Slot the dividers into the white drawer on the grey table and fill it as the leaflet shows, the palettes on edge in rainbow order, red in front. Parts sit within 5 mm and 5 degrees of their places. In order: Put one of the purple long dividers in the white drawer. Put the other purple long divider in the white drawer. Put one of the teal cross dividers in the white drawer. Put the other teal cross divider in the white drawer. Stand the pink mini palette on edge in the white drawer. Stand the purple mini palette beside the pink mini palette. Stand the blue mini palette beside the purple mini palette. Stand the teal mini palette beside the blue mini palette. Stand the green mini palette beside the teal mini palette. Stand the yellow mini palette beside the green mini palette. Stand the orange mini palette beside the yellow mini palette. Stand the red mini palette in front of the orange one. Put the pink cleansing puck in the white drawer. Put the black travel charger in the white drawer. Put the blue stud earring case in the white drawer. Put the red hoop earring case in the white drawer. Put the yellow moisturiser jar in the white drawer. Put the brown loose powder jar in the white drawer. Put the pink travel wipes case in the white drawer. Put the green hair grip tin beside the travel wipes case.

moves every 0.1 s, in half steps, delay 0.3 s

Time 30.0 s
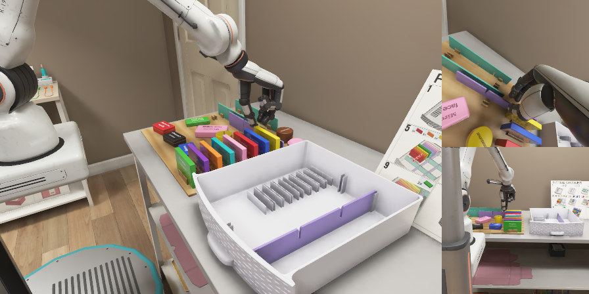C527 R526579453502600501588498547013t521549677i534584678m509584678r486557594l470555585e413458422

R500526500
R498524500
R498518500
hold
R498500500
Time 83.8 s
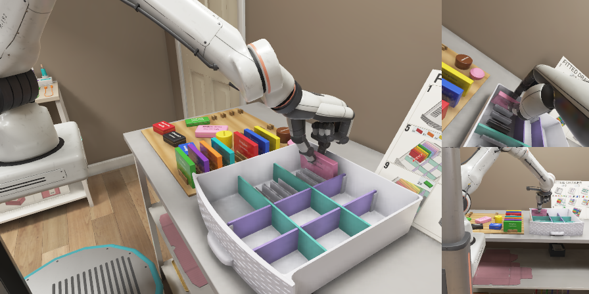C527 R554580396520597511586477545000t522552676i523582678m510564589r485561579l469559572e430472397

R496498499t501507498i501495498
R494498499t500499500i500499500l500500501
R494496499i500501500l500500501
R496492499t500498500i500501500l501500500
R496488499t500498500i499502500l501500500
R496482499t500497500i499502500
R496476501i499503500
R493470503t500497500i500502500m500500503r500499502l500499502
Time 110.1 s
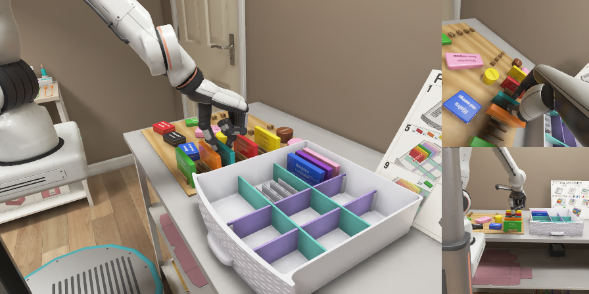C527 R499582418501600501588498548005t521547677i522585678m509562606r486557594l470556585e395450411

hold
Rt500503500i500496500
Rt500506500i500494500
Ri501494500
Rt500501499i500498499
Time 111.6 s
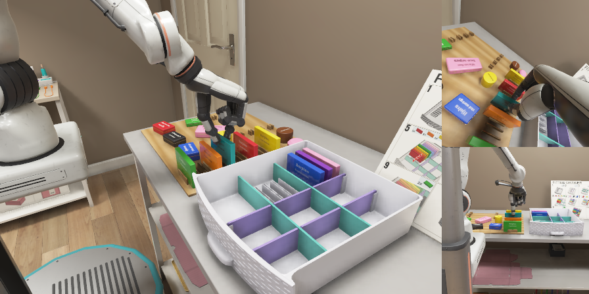C527 R499574418502600501588498548000t521551676i523581678m509562597r486557586l470557578e391449412

R573464444502500490500
R580474441504500489500m500501496r500502498l500501498
R580474439503500486500
R578474439503500486500t502513497m500502498r499502499
R578478440503500486500
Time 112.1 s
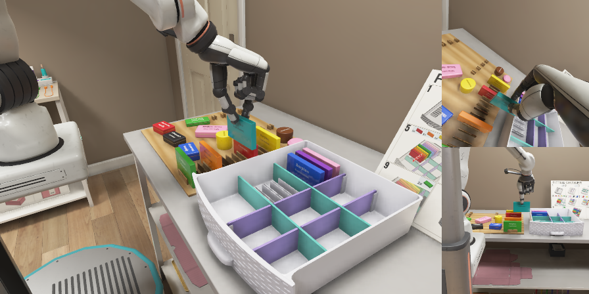C527 R513557407508600503588492548000t521551676i523581678m509562592r486559581l469559573e391449411

R575502444501502486500
R565532450500502488500
R539560469500500490500
R517572489
R502556500
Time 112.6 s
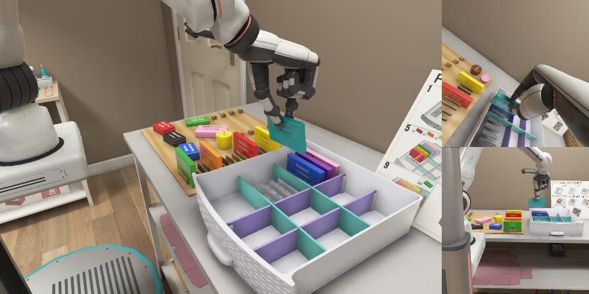C527 R535555391518598505586481547000t521551677i523581678m509564589r485561580l469560573e406455403

R498534502
R496516501
hold
hold
hold
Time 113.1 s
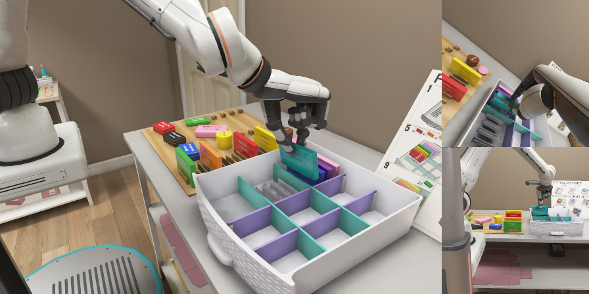C527 R539569388522597505585479547000t521551677i523581678m509564589r485561580l469560573e416461398

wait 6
R496496501
hold
hold
hold
R500508502502504502500
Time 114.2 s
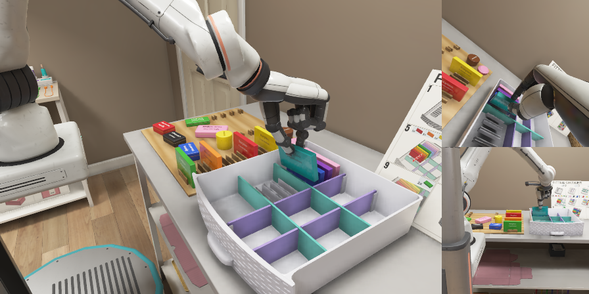C527 R539570389522597505585478547000t521551677i523581678m509564589r485561580l469560573e416461398

R500518502503506505500
R500522502
R498520500
R498516500
R498510500
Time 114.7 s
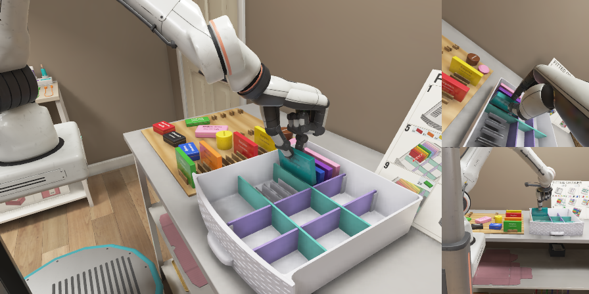C527 R539573389520598506587480545000t521551677i523581678m509564589r485561580l469560573e417462398

R498506502
R496502501
R492502498
R489502496
R493504496500500502500t503513496r500501499
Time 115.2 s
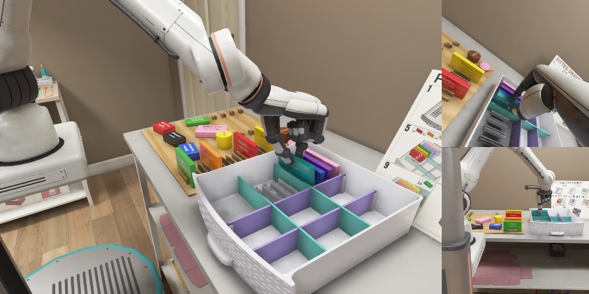C527 R539576389520598506587480545000t521551677i523581678m509564589r485561580l469560573e419463397

R500506498501502506500
R506508501503500507500
R508506502501500506500
R506508501501500506500
R506508501501500504500
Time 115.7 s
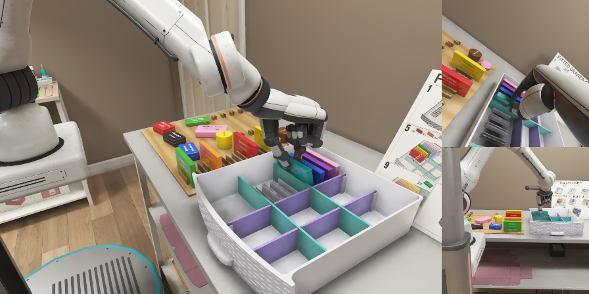C527 R538578388517598506588482544000t522551677i523581678m509564589r486561580l469560573e419464397

hold
hold
R498496502500502500500
hold
R500496500500500500500
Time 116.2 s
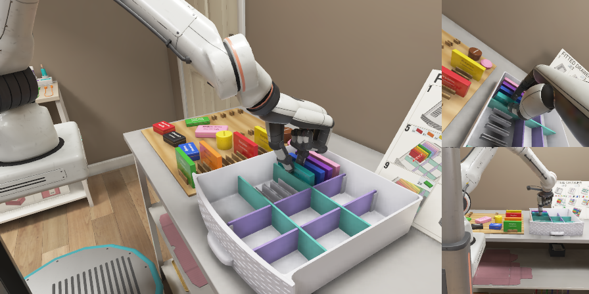C527 R540580388513599507588485544000t522551677i523581678m509564589r486561580l469560573e423467396

hold
hold
R496498501t502510497i501491497
R494498501t501503499i501497499
R494496499t500499500i500501500
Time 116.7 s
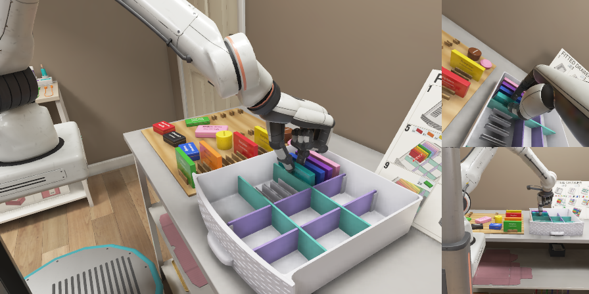C527 R540580388513599507589485544000t522551677i523581678m509564589r486561580l469560573e423467396

R496494499t500499500i500501500
R496488499t500498500i499501500
R498482500t500498500i499502500
R498478500t500495500i499505499m500499502r500499502l500499502
R493474503t500497500m500501505r500500505l500500504
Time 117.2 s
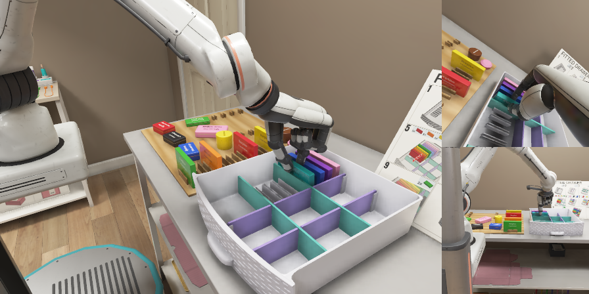C527 R539580388513599507589485544003t521549677i523583679m509564589r486561580l469560573e422466396

R476464507t500498500m500499507r500498505l500498505
R457460511500498502500i500501500m500498511r500495506l501497508
R431472518497498504500r500497506
R411488525497498505500m499501505r500498505l502498504
R403496527496498507500m499500503l501500502
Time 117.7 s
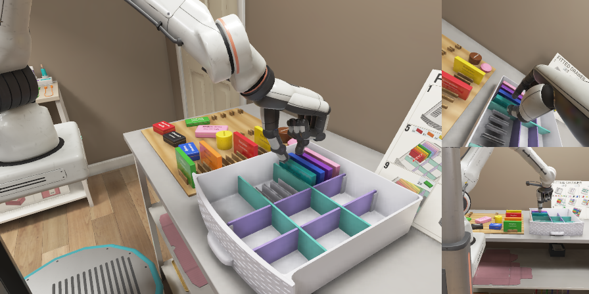C527 R536573389513599507589485544009t521546677i522589678m509564595r486559585l468558577e418463397

R403496527498498508500r500500503l501500502
R403496527498498508500m500499502
R401498526496498507500m500500502r500501502
R403498527496498507500r500501502
R403498527498498508500
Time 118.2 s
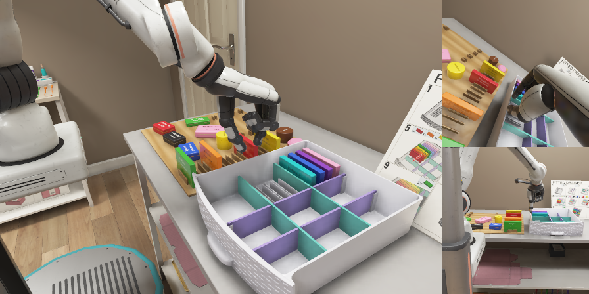C527 R512570395509599505589490545008t521545677i522588678m509562604r486556592l470556584e401453404

R401498526498498508500
R407500526498498508500
R426516522498498508500
R446532515
R471536510501498506500
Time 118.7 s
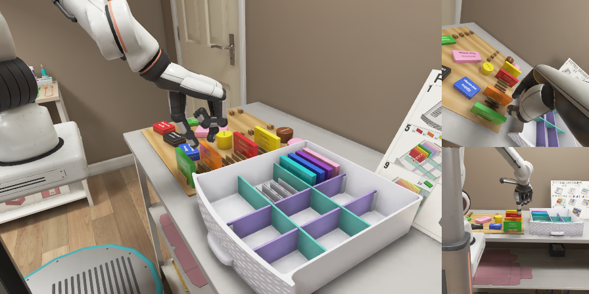C527 R485569402505600502588495546008t521545677i522588678m509562605r486557594l470556584e379446412

R491526502
R498516500
hold
Rm499500500
hold
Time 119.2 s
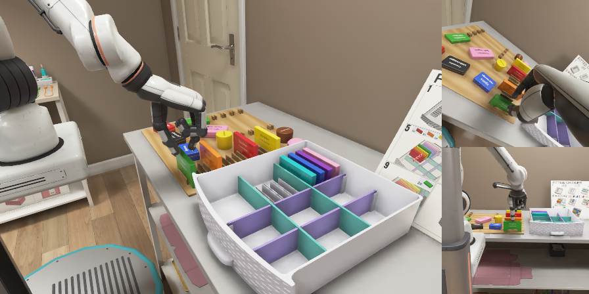C527 R475576405501600502588498547008t521545677i522588678m509562605r486557594l470556584e374446414

hold
hold
Ri501500500
hold
Rm499500500
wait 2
Rm499500500
R502500500
Ri501500500m499500500
R502500500
Rm499500500
hold
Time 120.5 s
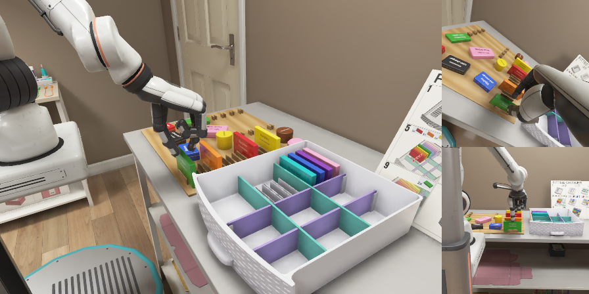C527 R475576405501600502588498547008t521545677i524587678m507562606r486557594l470556584e375446414

Rm499500500
R500506500t500501500i500502500
R500516500498500500500t500505499i501498499m499499498r500500499l500500499
R500524500t500502500i501500501m499499500r499500500l501500500
R500526500t500502499i500501500m499499499r499500500
R500520502t500506499i501497499m499500497r500500498l501500498
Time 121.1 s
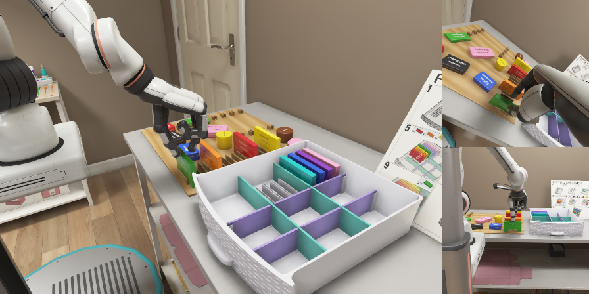C527 R475578405501600501588498547008t521546677i525587678m506562606r486557594l470556584e376446414

Rt501511497i502491497m499499495r500500496l501500496
R498502500t501511497i502491497m499500495r500500496
Ri500492498m500500495r500500496l501501496
Rm502500495r500501496l501501496
Ri498493498m502500496r500501496
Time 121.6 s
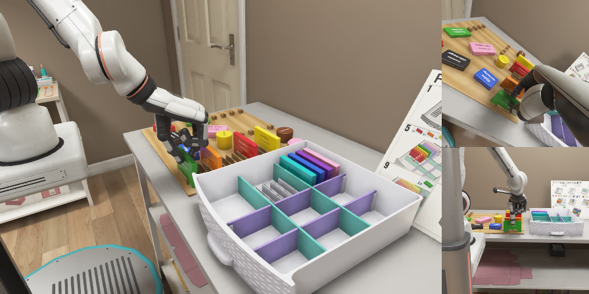C527 R476582405501600501588499547000t522552676i528583677m504561602r486557591l470556581e380446412

Ri498492498m502500496r500501496l500501497
R500494500m502500496r500501496l500501497
R500482500i499492497m501500496r500501496l500501497
R500462500t502510498i500491497m501501496r500501497l500501497
R498438500i500491497r500502497
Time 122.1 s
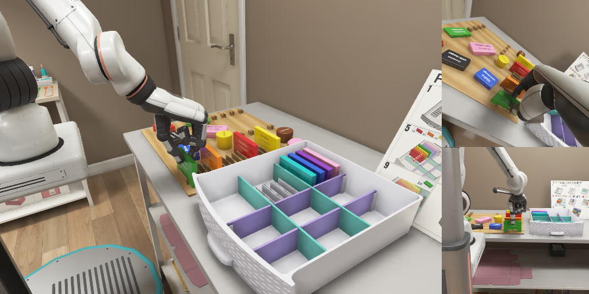C527 R475582405501600501588499547000t521552675i526583677m507562595r486558584l470558576e380446412

R507424497500498498500t502510497m501502498l500501499
R522418490i501491497
R544434483503500496500t502510497i500490497m501501499r499502499
R571460472503502495500
R588482467504500493500
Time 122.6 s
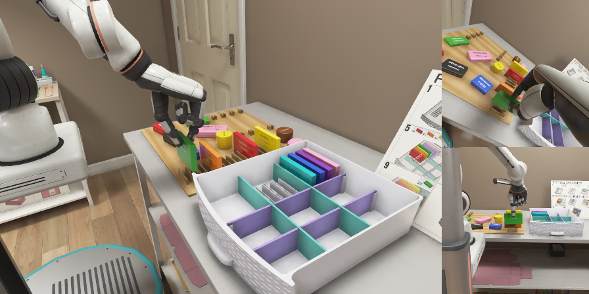C527 R477568404503600501588497548000t520552676i524583677m509564589r486560580l469559573e371446416

R593488466502500490500
R591486466502502488500
R593484466502502488500
R591486466502500488500
R593486466503500486500
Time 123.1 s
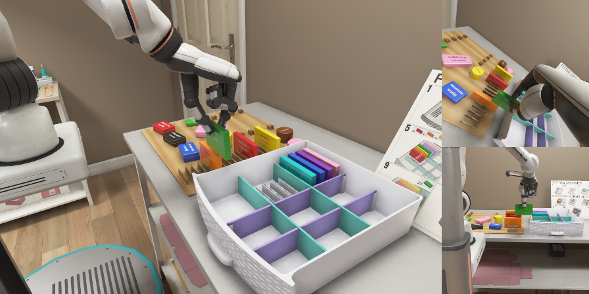C527 R498559397508600503588491548000t520552676i523583677m509564589r486561579l469559573e382447411

R590494468503502486500
R588506467500502488500
R566528475500502490500
R537554487
R513560497t501511497
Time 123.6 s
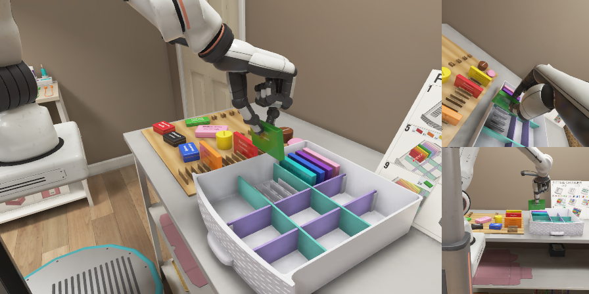C527 R522556388516598506587483547000t520552676i523583677m509564589r486561579l469559573e400453402

R502544500
R498522502
hold
R498500502500500498500
hold
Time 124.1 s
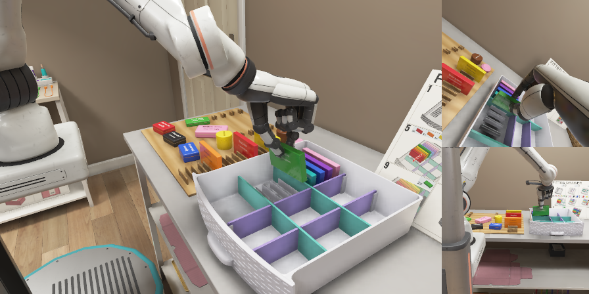C527 R532568385520598506586480546000t519552676i523583677m509564589r486561579l469559573e412459397

hold
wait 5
R496496501
hold
hold
hold
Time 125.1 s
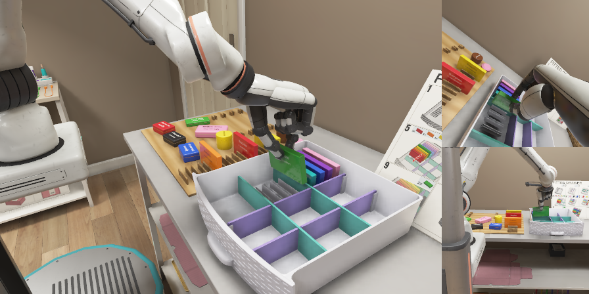C527 R532570385521598506586479546000t519552676i523583677m509564589r486561579l469559573e412459397

R495510503501504496500
R495524503502508492500
R495530503
R496526501t501510497
R498518502
R498512500
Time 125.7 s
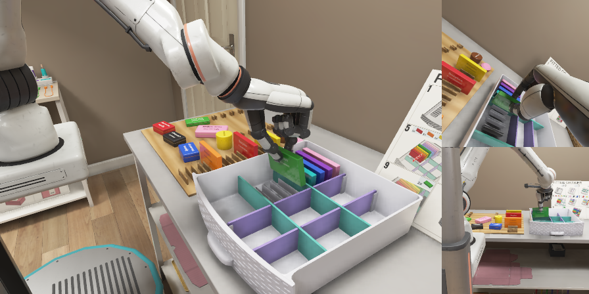C527 R531572385524597506587476544000t519552676i523583677m509564589r486561579l469559573e412459397

R498504500
R496502499
R492500498
R489502496
R495502497502500502500
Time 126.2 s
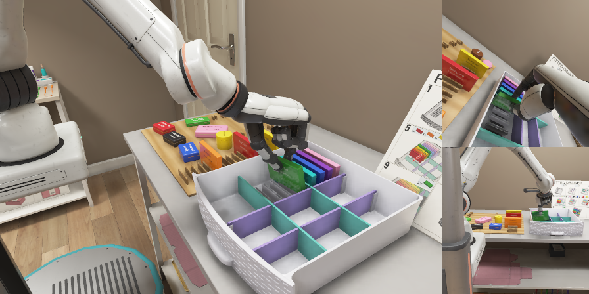C527 R531577385524597506587476543000t518553676i523583677m509564589r486561579l469559573e414460396

R502506498501500506500
R506508501500500508500
R508510502500500508500
R508512502500500508500
R508512502498500508500
